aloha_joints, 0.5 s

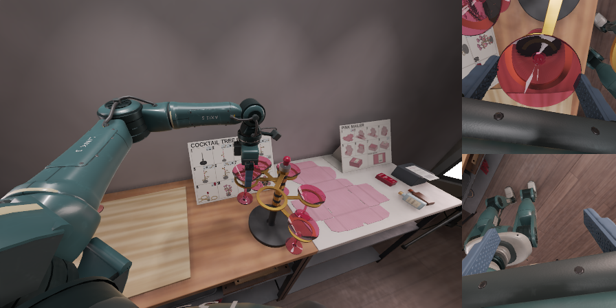R joints 145 72 -97 139 -43 106 -107, 216 -250 472, 0 0 -100, 0 -100 0, 110. L joints 98 36 -95 93 -84 89 -9, 494 159 313, 0 0 -100, -91 -42 0, 98. Torso joints 495. Base. Head 25 34. Camera 109 38 661, 75 35 -56, 43 -90 0
[1.703, 0.635, -1.656, 1.618, -1.466, 1.558, -0.162, 0.89, 2.538, 1.254, -1.691, 2.419, -0.753, 1.850, -1.873, 1.00, 0.495, 0.000, 0.000, 0.000, 0.440, 0.600]

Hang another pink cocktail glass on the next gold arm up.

[1.679, 0.637, -1.664, 1.617, -1.483, 1.536, -0.165, 0.87, 2.538, 1.253, -1.691, 2.419, -0.753, 1.849, -1.873, 1.00, 0.495, 0.000, 0.000, 0.000, 0.440, 0.600]
